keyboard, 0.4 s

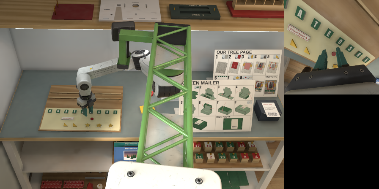R -265 1374 1274, 1 100 0, 70 0 72, 31. Base. Camera 2225, 2 69 72, 100 -3 0

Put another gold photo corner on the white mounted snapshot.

> a97 f2 s52 e1
